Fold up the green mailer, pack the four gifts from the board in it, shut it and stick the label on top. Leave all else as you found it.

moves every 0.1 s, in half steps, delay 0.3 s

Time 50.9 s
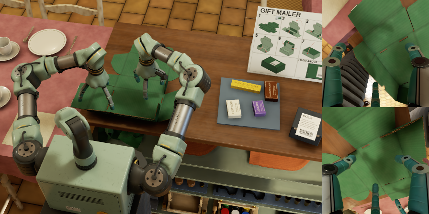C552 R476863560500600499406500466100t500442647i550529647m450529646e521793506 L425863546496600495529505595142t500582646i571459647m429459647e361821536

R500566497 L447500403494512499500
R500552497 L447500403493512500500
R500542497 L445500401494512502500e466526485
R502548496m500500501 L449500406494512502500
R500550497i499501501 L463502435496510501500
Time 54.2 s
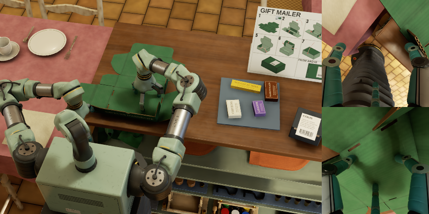C552 R473883560499600500405499468101t500442646i551529646m450529647e519807510 L407878525497600507550495587142t500581647i571459647m429459647e341834528

Ri490507502 L507488550495546506500
L508490544492546506500t500503499
Rm495502500 L510492540492546506500t500503499
Ri490507501 L513494538492546506500
L518496537492548506500t500503499
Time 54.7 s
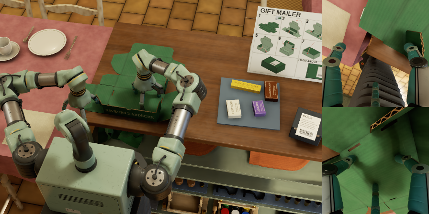C552 R473883560499600500405499468101t500442647i551529647m450529647e519807510 L408874537494600505574501568142t500580648i571459647m429459647e343825530

Rm495502501 L519498536491548504500t500503499e532484513
L522500533491548504500
L523502530491548504500t500502499
Ri489507501 L525506526492548503500t500501499
Rm494502501 L526506525492548503500
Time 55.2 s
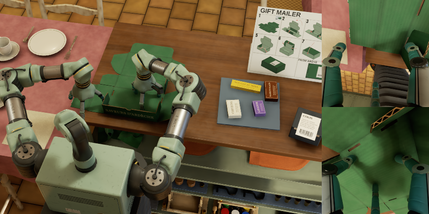C552 R474883560499600500405499468101t500442647i551529646m450529646e519807510 L412873544491600501592508539142t500583647i571459647m429459647e348821532

Ri489507502 L527508522492548503500
L527506520492548503500
L526508515491548502500t500500499
Ri488506502 L525508514491548502500
L524512509491548502500
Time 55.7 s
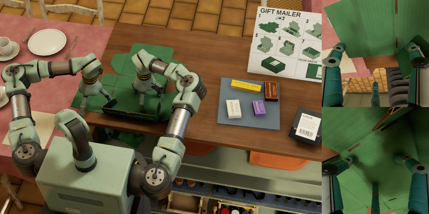C552 R474883560499600500405499468101t500442647i551529646m450529646e519807510 L417874549488599499599512505142t500583646i571459647m429459647e356817535

L524514509491548502500t500501500
L522516506490548503500
Rm494501502 L521516504490548503500t500500501
L515514504491538502500
L510510503496524501500
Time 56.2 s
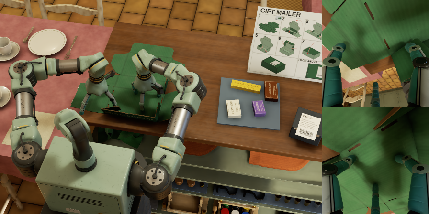C552 R474883560499600500405499468101t500442647i551529646m450529646e519807510 L422876550486599497595512471142t500583646i571459647m429459647e362816536

Ri488506502
hold
Rt500505500i487506502
Lt500502499
hold
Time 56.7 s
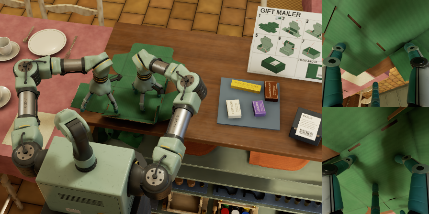C552 R474883560499600500405499468101t500442647i551529646m450529647e520807510 L425878551486599496588511454142t500581647i571459647m429459647e365815537

Lt500503499
L498504504t500497500i497502500m504502500
Rm494502501 L494502525500498500500t500489500i490506500m511506500
Rm494502500 L487498550502492496500t500488500e494508499
L467496562506484488500t500490499i491505499m509505499
L447494560508474481500t500494499i491505499m509505499
L440480553509466478500t500495500i491505500m509505500
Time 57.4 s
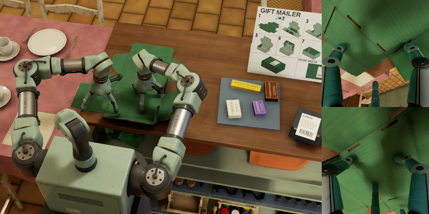C552 R474883560498600500405498468101t500442646i551529647m450529647e520807510 L424878552486599496588511454131t500574647i564463647m437464647e365815537

Rt500504501 L449462549508460481500t500495500i490506500m510506500
L468440544504456489500t500493500i490506500m511506500
Ri487505501 L484430542504452495500t500492500i490506500m510506500
L496434538500450497500t500492500i490506499m510506498
L502452533500450500500t500492500i490506495m510506494
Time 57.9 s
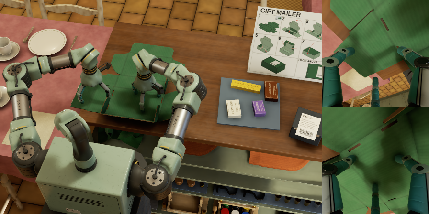C552 R474883560499600499405499468101t500442646i551529647m449529646e519807510 L416874564499600499597501474102t500563646i550471647m451472647e353816534

L503468528500452500500t500492500i490506491m510506491
L504480525500452500500t500492500i488507487m512507488
Rt500505501 L501488524500452500500t500488495i489506491m510506492
L502492526500450500500t500488491i490506495m510505495
Ri486505502 L504496525500450500500t500489489i493504498m507504498
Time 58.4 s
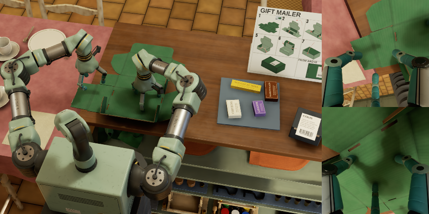C552 R474883560499600500405499468101t500442647i551529646m449529646e519807510 L415863570500600500600500509067t500550646i533481640m468482639e356811534

L504498522500450500500t500488491i495503499
L504500522498452501500t500490495m502501500
Rm495502501 L502502523498452501500t500493497
L504504522500452500500t500495499
L504504522499450498500t500505502i498501499m502501499
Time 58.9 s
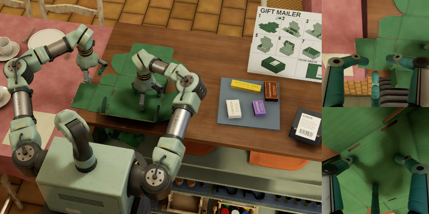C552 R474883560499600500405499468101t500442647i551529646m449529646e519807510 L416861575500600500590500543036t500530634i521488632m480488632e359811535

L504506522499450498500t500499499i491505495m509505495
L502506523499450498500t500497499i500500501m500500501e518520507
L504510522499452498500t500495499m498499501e518522507
Ri486504501 L505512524499452498500
L505514524498452497500
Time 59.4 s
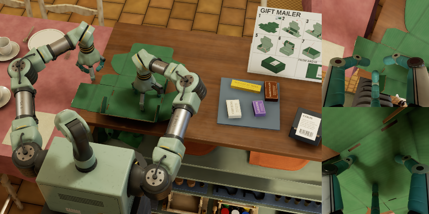C552 R474883560499600500405499468101t500442647i551529646m449529646e519807510 L417861578501600499572500569030t500528633i517490631m482490631e362813536

L506514525498452497500i501499500
Rm495503501 L505518524496452498500
L506520525496452498500
Ri486504502 L506522525496450495500
L506526525496450495500
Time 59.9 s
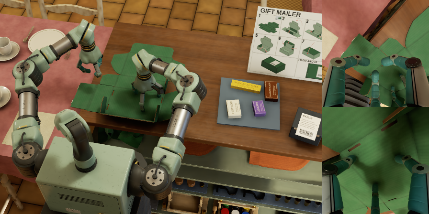C552 R474883560499600500405499468101t500442647i551529646m449529646e519807510 L418864583503600498541500591029t500523632i519489633m481489632e367817537

L506528525495452494500
Rt500504500 L506528525495452494500
Ri485504502 L506532525495452494500
Rm495502502 L508538524496452495500
Ri485503502 L508548524496454495500
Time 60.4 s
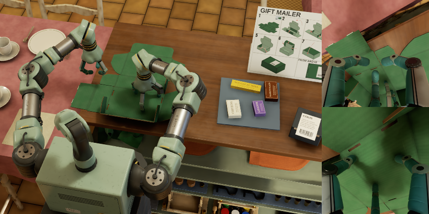C552 R474883560499600500405499468101t500442647i551529646m450529646e519807510 L420868588506600497507503600030t500523633i520488633m481489632e370821538

L507556522496458495500
R496550498500502497500 L503562518498470497500
L501562512499482498500
Rm495503501 L498558507
L498552504
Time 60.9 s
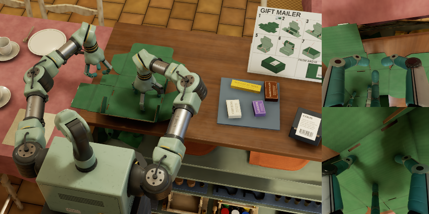C552 R474883560498600500405498468101t500442646i551529647m450529647e520807510 L422877592511599497475506597030t500523633i520488633m481489632e374829538

L508536501
Rm495502500 L520520497
Rt500504501i484503501 L523508498499500496500
L518506497498500491500
L516504498494502482500t500500501
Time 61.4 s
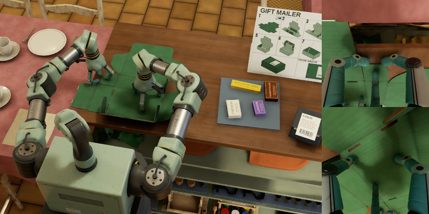C552 R474883560498600500405498468101t500442646i551529647m450529647e520807510 L422887593512599498469506595029t500523632i519489632m481489632e375834538

L513500498493502478500i500498501
Rm495504501 L516492498494502479500t500499501
R502502503500500500500t500506501 L502502503501500504500
Rm496504501 Li500497501
Lt500498500
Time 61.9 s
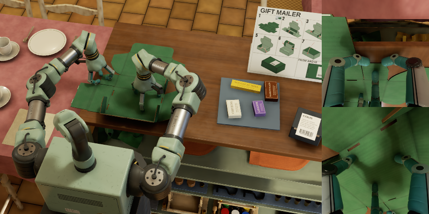C552 R473883560499600500405499468101t500441647i551528646m450528646e519807510 L423887593520598496469510594030t500524632i520490632m481489632e373836537

Rt500504500i493500500
Ri497499500 Li499499501
R498506497t500502499i498498500m499500499 L501502494501502502500t500501501
R500516497502502499500t500500499i500498500m500500499 L496502498502504506500
R500526497t500498499i502498500m501499499 L493502500502506509500
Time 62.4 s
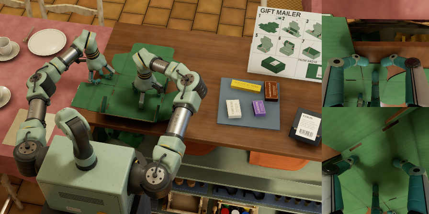C552 R474883561499600499405499468097t500445647i540534647m447531647e520806510 L423887594516599497468508594030t500522632i521488632m481489632e373834538

R503536498502504499500t500498500i503498500m502499500 L494502502i499500502
R503542498t500497500i504498501m503498500
R500544497500502497500t500497501i505499502 L498502501t500501501
R500542497t500497501i505501502m503497501 Li502501501
R500542497500500497500t500497501i507501502
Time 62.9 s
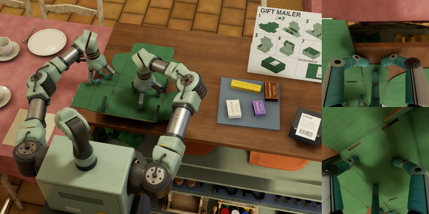C552 R473883561499600500405499470096t500446646i542531646m447531646e519807510 L422887594513599498470506595029t500522633i518487633m481489632e375833538

Ri508501502m503498501 Li503501501
Rt500497500i510501502 Lt500501500
Ri511502502m503498501 Li503501501
Rt500498501i511502503m502498502
Ri512503502 Lt500501500
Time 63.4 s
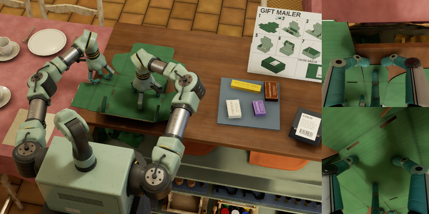C552 R472883561499600500404499471096t500443646i544528645m449529646e518807511 L422887594512599498470506595029t500523633i518488633m481489632e375833538

Ri513504502 L500504500i503500501
R508544494i514504502 L499506498i504500501
Ri515505501 L506508498
Rt500499500i515505501 L519508496
Rt500500499i516505501 L525506494499500498500
Rt500501500i517505501m499499502 L525506494498500494500
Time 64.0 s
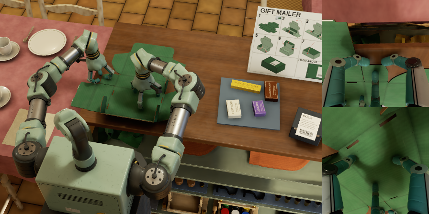C552 R472883562499600500404499471096t500441647i546527646m451529647e518807511 L422887594512599498471506595029t500523632i519489632m481489632e375833538

Rt500501500i517506500m499499501 L519504496496500488500i501497502
Ri517506500m498500501 L516500495494502479500t500500501
Ri518507500m497500501 L516494495494502479500
Rm496500501 L516486495i500496502
Ri519508500m495500501 L519476496498504491500t500499501i500497502
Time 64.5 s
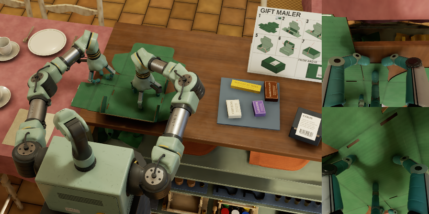C552 R472883562498600500404498471096t500441646i547527647m453528647e518807511 L423887593514599498469507595031t500524632i522491632m481489632e375834538

L522468493
Rt500502501i520508499m494501501 L527460492499504496500t500498500
Ri520508499m493501501 L530458490499504496500t500497500i498499500
L538456487i498500499
Ri521509498m492501500 L544458485498504494500t500496500
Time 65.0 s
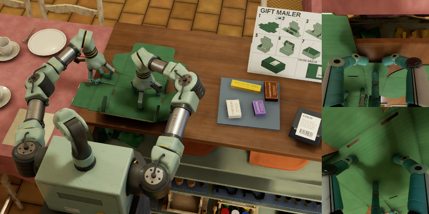C552 R472883562498600500404498471096t500441646i548528647m453528647e519807510 L424883593523597496470511595033t500525634i522487634m481489632e373833538

Rm491502500 L558462481i497501499
Ri522509498m490502500 L569474478495504494500t500497500i497501499
Ri523509498 L580490473494504489500t500497499i495503497m502501499
Ri523509497m490502500 L586510471492504483500t500496499i492504496m506503497
Ri523509497m490502500 L584526472492502479500t500495500i490506494m509505495
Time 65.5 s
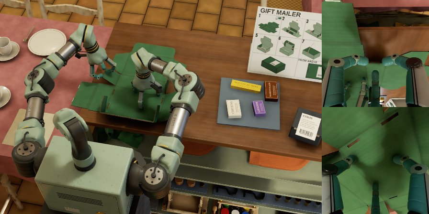C552 R472883562499600500404499471097t500441647i548528647m453528647e519807511 L429874592526597496470512595032t500525632i522487634m481489632e375828539

Rt500501500i523509497 L578532477492502476500t500495500i490505494m509506494
Ri515507497m492501500 L571520484492500473500t500503502i506496503m494497503
Rt500506500i488495503m505496501 L565530486492500473500t500505503i509493506
Rt500514500i470485504m517489500 L560542487494500475500t500505504i511492507m493496502e524558489
Rt500525498i455477501m531482496 L547556489496500478500t500503503i508494505m497498501e519564488
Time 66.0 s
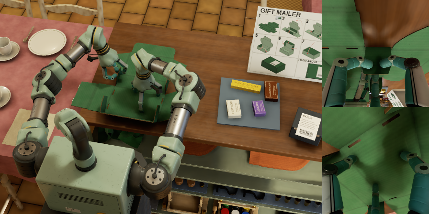C552 R473883562500600502405501470113t500443647i569537644m450529646e519807510 L446875587537592492474519595016t500519629i512494627m486492630e381834538

Rt500532495i448472497m539478491 L530548493t500501500m500499500
Rm534481492 L515530496498500491500t500499499m501501499
Rt500514498i464479496m509495498 L500502500500500500500i502499501m502501499
Rt500493503i474486499m488507506 L491482504501500504500
Rt500484505i482491501m480511507 L479458508503500510500i503499503
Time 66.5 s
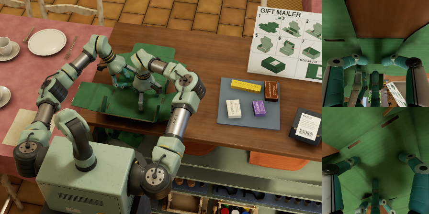C552 R473883561500600500405500470078t500455645i556533646m473516643e518807511 L455883585551586489477526594034t500524633i522486633m478487633e384843537

Rt500480505i490495502m480511505 L467440510504500515500
Rt500478505i494498502m478512505 L457432513506500521500i500501501
Rt500478504i495499502m479512504 L448432514506500528500i499502499
Rt500480504i496500502m480511504 L451426515507500532500i497502498
Rt500481504i496501502m482510504 L463420510507500532500i497502498
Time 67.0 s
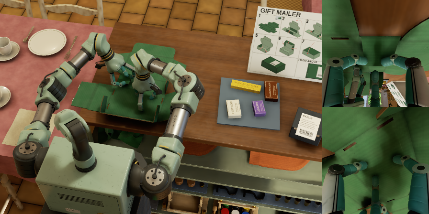C552 R472884560499600497405499470062t500467643i549526645m475514643e518807511 L452876586546588490476523594033t500523632i523486635m480488632e382837538

Rt500483503i496501502m483509503 L475436506513498530500
Ri497501502m483509503 L483466500520496527500
Rt500484502 L483496498528496527500
L482512496532496526500
L482514496534496525500
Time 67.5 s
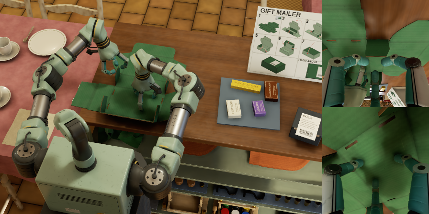C552 R472883560500600499405500470075t500460645i551527645m468519644e518807511 L443863588529596495473513595030t500523632i521488633m480488632e383823539

Rt500486502i497501502 L485514496534496525500
Rm485508502 L489512498527498520500
hold
hold
hold
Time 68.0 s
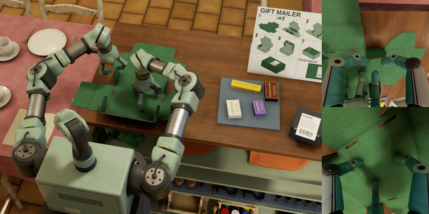C552 R472883561500600499405500470079t500457645i552527645m466521645e518807511 L438864588509598520469484594030t500523632i520488633m480488632e376822539

hold
Ri497501501
hold
L500502500
hold
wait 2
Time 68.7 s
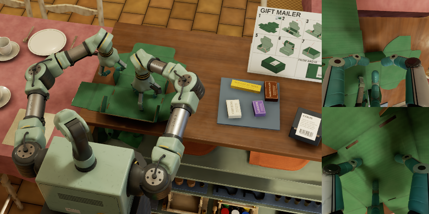C552 R472883561500600500405500470082t500456645i552528645m463522644e518807511 L437864588506597524470479593030t500523632i520488633m480488632e376822539

L501518502t500503501i501499500m498499501
L501534502i502499500
L501548502t500503500m498499500
L502550503
L502550503e497516500
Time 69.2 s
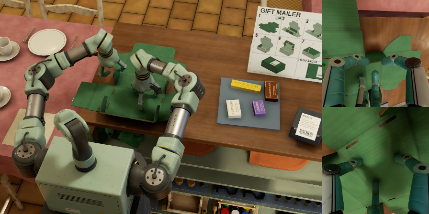C552 R472883561500600500405500470082t500456645i552528645m463522645e518807511 L437867587506597524470479593033t500525633i521488633m479488633e375824539

L501550502m499500500e497516500
L501534502e497510500
hold
hold
L501502502498502501500
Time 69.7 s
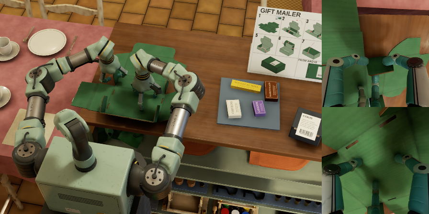C552 R472883561500600500405500470082t500456645i552528645m463522645e518807511 L437876588506597524470479593036t500526632i522487633m478487633e374828538

hold
hold
L503500500500500500500
hold
hold
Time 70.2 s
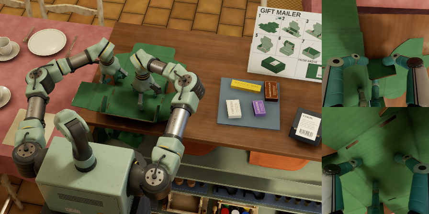C552 R472883561500600500405500470082t500456645i552528645m463522644e518807511 L437877588506597524471479593036t500526632i522487633m478487633e374828538

L501502502
Lt500495500i495502500m504502500
hold
Lt500495500i495503500m504502500
Lt500497500i495503500m504502500
Lt500497500i495503500m504502500
Lt500497500i495503500m504502500
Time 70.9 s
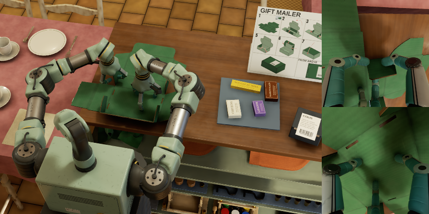C552 R472883561500600500405500470082t500456645i552528645m463522644e518807511 L437877587506597524471479593028t500522632i518489633m481489633e374829538

Lt500496500i495503500m504503500
Lt500496500i495503500m504503500
Lt500496500i495503500m504503500
Lt500496500i495503499m505502500
Lt500496500i495503499m505502500
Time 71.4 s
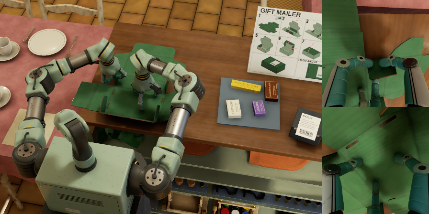C552 R472883561500600500405500470082t500456645i552528645m463522644e518807511 L437877587506597524471479593015t500517633i511493633m486492633e374829538

Lt500495500i499500500m501500500
Lt500495500
Lt500495500i500499499
Lt500495500
Lt500497497i495503496m506503496
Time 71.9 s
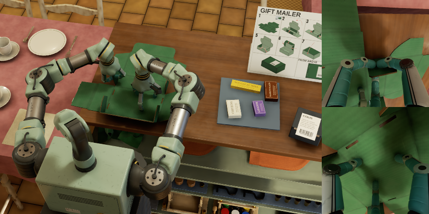C552 R472883561500600500405500470082t500456645i552528645m463522644e518807511 L437877587506597524471479593005t500511633i507496633m490494634e374829538

Lt500492492i487508489m514508489
Lt500487488i480512482m520512482
Lt500486488i480511481m521512480
hold
L501496494
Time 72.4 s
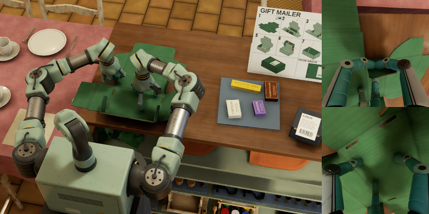C552 R472883561500600500405500470082t500456645i552528645m463522644e518807511 L437877587506597524471479593001t500507632i506497632m490494633e374829538

L504492479
L504492462
L500494450
L495502444500500500500i481510481
L491512442503500500500
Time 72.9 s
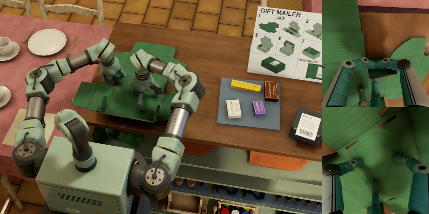C552 R472883561500600500405500470082t500456645i552528645m463522644e518807511 L438877586506597524470479593000t500507632i505498632m489495633e373828538

L491522442
L492534446504500499500
L495540456
L495546466502500499500e481522494
L498540477e486516495
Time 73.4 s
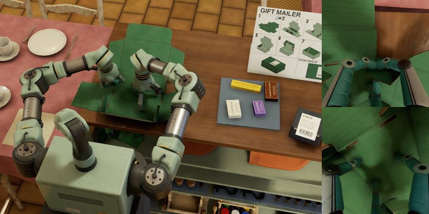C552 R472883561500600500405500470082t500456645i553528645m463523644e518807511 L436877577506596527470476592000t500507632i505499632m489497632e368829538

L499530486e493508498
Le496506498
hold
L502510496
hold
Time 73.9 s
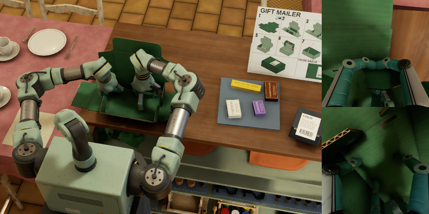C552 R472883561500600500405500470082t500455645i552528645m463523644e518807511 L435884571507595530470474592000t500507632i505499632m489497632e364833536

R506536498t500497500i479490497m504496495
R506506495t500517490i469484494m521487482
R506470491t500528479i458478488m529482476 L502510496498502501500
R503430488t500531476i457476483m527484476
R500394483t500515486i477487489m513492490
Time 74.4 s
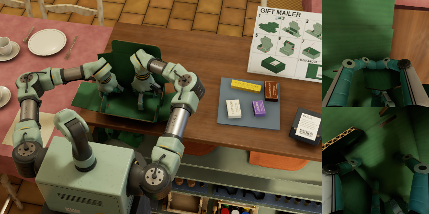C552 R472883561500600500405500470082t500455645i552528644m463522644e518807511 L435884571507595529470474592000t500507632i505499632m489497632e364833536

R501384474503496500500t500507497i492496490m506497500
R506392468503492500500t500480512i516510503m483510514
R520414457506480498500t500485511
R532440446508470497500t500491506i512507504m486508509
R529468456506474495500t500499501i506503502m494504503
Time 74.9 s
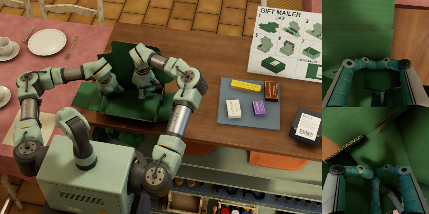C552 R473871559500600500405500470002t500488622i507504629m494503619e520798508 L435884571507595529470474592000t500507631i505498631m489497632e363833536

hold
hold
R500498497
R499498498500500500500
hold
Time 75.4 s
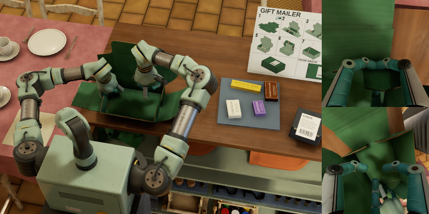C552 R477859550502600505410504456038t500473633i523513633m477513633e528789501 L435884571507595529470474592000t500507631i505498631m489497632e363833536

R500498497 L500498497500500500500
hold
hold
hold
hold
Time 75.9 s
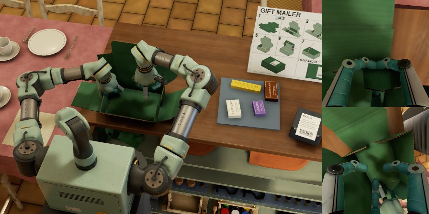C552 R477859550502600505410504456038t500473633i523513633m477513633e528789501 L435884571507595530470474592000t500507631i505498631m489497632e363832536

R515492474505486496500 L501504494498500501500
R527486450509470496500 L501508492
R541484431512458493500
R546486428514456495500
R545500433511458494500 L500506493
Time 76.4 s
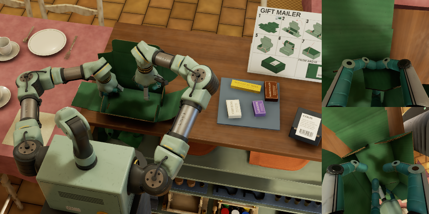C552 R478859549503600506412505453038t500473633i523513633m477514633e528788500 L435884571507595529470474592000t500507632i505498632m489497632e363832536

R539512443509464496500
R526514461506476495500
R513508480503488498500
hold
hold
